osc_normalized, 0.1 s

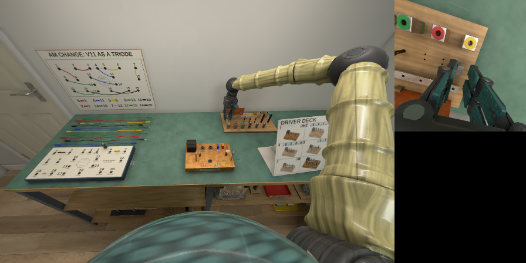R 835 -369 73, 0 0 -100, 17 99 0, 22. Base. Camera 130 -16 681, 69 -13 -71, -19 -98 0

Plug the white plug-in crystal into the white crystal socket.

[-0.006, 0.001, -0.051, 0.000, 0.000, 0.000, 0.60, 0.000, 0.000, 0.000]
